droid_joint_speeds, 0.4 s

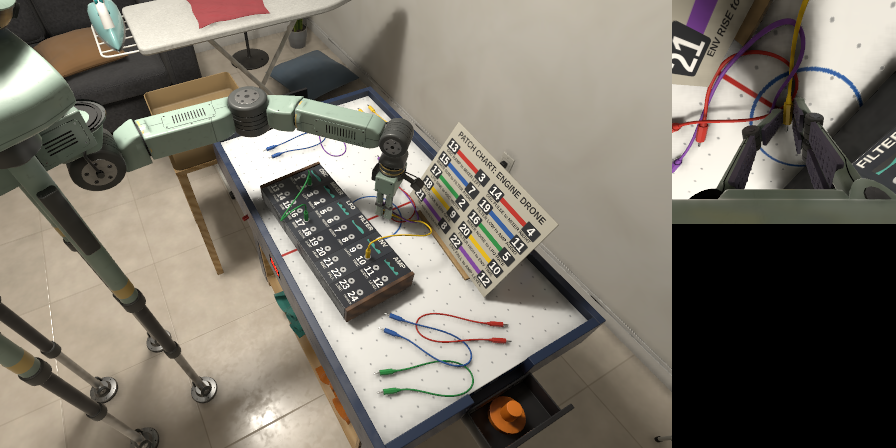R joints 17 91 91 53 89 90 7, 721 -461 783, 0 0 -100, -97 -23 0, 23. Torso joints 606. Base. Camera 54 -855 1660, 47 41 -78, 66 -75 0

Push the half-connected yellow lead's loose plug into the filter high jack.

[0.00, 0.11, -0.05, -0.01, -0.06, 0.10, 0.01, 0.82, 0.001, 0.000, 0.000, 0.000]
